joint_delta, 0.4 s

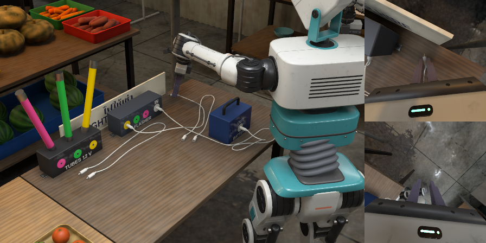R joints 102 55 -87 102 -80 101 -112, 451 -281 231, 0 0 -100, -35 -94 0, 30. L joints 92 36 -119 55 95 -69 95, 604 405 33, 6 21 -98, 97 -26 0, 10. Torso joints 365. Base. Camera -1239 670 1068, 83 -14 -54, -16 -99 0

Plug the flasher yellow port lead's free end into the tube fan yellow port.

R504498502498503505500500 L608634457788441482617490 T496 B500500500
